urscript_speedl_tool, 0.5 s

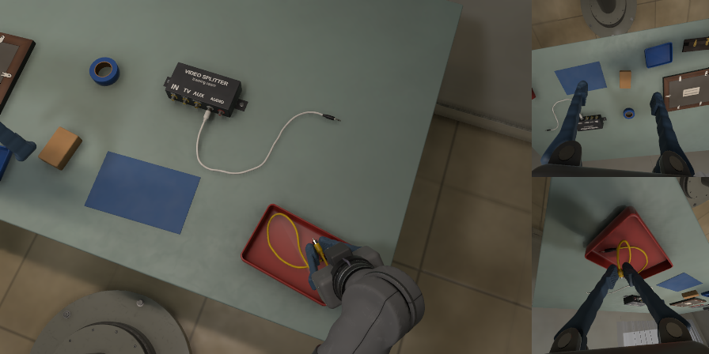R 73 832 145, -22 87 43, -89 0 -46, 9. L -437 664 312, 0 100 0, -79 0 62, 124. Camera 893, -2 95 32, 100 3 0

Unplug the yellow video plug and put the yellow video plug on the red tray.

speedl(in_tool([0.003, 0.015, 0.063, -0.09, 0.22, -0.19]), a=5) # right
rq_move(255) # right
speedl(in_tool([0.000, 0.000, 0.000, 0.00, 0.00, 0.00]), a=5) # left
rq_move(0) # left
